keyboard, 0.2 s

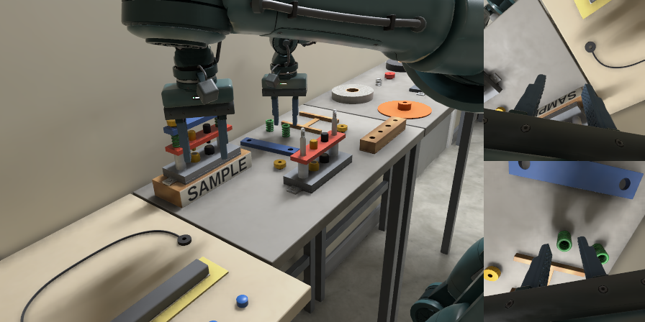R 86 410 1036, 0 100 -1, -98 0 20, 38. L -85 305 645, 0 100 0, -100 0 -6, 51. Base. Camera 456, -3 45 89, 100 7 0

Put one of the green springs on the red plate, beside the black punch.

R> f14
